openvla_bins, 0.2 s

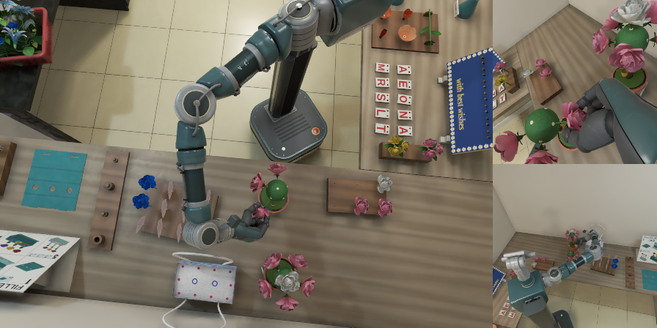R 47 141 958, 44 -55 71, 66 74 17, 12, tips 16 27 125, 15 63 125, 7 44 66, -10 42 59, -21 41 53. Base. Camera 1238, 0 -22 -97

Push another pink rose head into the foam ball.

130 126 129 128 128 128 0 128 128 128 128 128 128 128 128 128 128 128 128 128 128 128 128 128 128
